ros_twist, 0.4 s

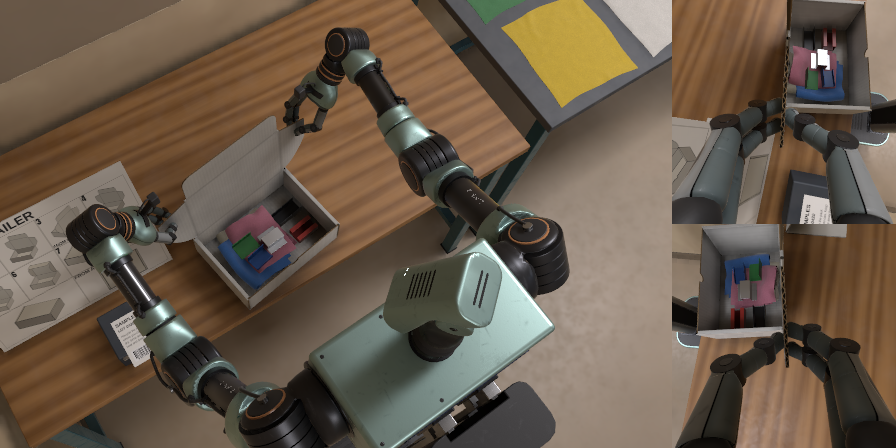R 642 -172 1026, -7 57 -82, 99 12 0, 0, tips 0 -6 145, 12 8 146, -12 8 146. L 598 181 1025, 6 -57 -82, -99 -12 1, 0, tips 0 7 145, 12 -7 146, -12 -7 146. Base. Camera -25 294 2476, 27 -26 -93, -57 -82 6

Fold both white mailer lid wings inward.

right_twist: {linear: {x: -0.006, y: -0.005, z: 0.000}, angular: {x: 0.00, y: 0.00, z: -0.09}}
right_gripper: {position: 0.000}
right_thumb: {thumb_x: 0.000, thumb_y: 0.000, thumb_z: 0.000}
right_index: {index_x: 0.000, index_y: 0.000, index_z: 0.000}
right_middle: {middle_x: 0.000, middle_y: 0.000, middle_z: 0.000}
left_twist: {linear: {x: 0.026, y: 0.001, z: 0.000}, angular: {x: 0.00, y: 0.00, z: -0.09}}
left_gripper: {position: 0.000}
left_thumb: {thumb_x: 0.000, thumb_y: 0.000, thumb_z: 0.000}
left_index: {index_x: 0.000, index_y: 0.000, index_z: 0.000}
left_middle: {middle_x: 0.000, middle_y: 0.000, middle_z: 0.000}
cmd_vel: {linear: {x: 0.000, y: 0.000}, angular: {z: 0.000}}
